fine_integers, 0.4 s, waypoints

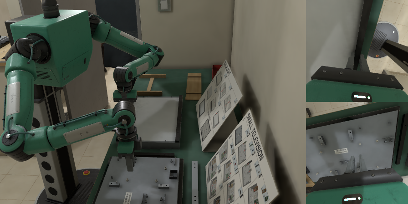R 593 -413 117, 1 1 -100, -24 97 0, 14. L 367 34 54, 1 -1 -100, -97 -24 0, 17. Base. Camera 1009 -1196 814, -33 83 -46, 94 35 -5
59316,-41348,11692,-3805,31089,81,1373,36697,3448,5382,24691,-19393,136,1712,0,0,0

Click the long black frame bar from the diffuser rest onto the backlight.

59266,-41334,11732,-3805,31090,61,1373,36660,3415,4140,24669,-19390,151,12,1,6,0
